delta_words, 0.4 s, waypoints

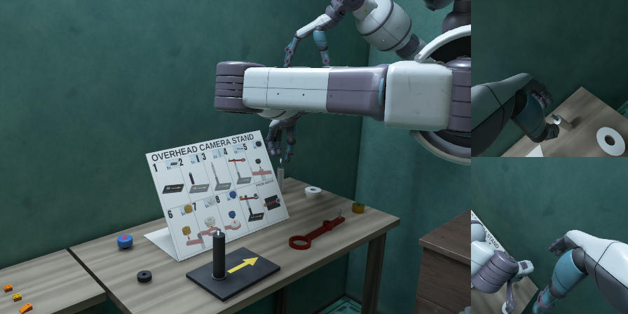R 244 160 1511, 0 100 0, -86 0 51, 119, tips 21 -14 152, 34 130 154, 9 130 155. L 169 473 1510, 0 100 0, 49 0 -87, 50, tips 22 -23 153, 34 -93 155, 9 -93 155. Camera 627, 0 31 95, 100 -1 0

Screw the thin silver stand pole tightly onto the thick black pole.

R right 0t500500500i500500500m499500500 L left 1 down 62 away 1 tipaway 0 close 1t500500500
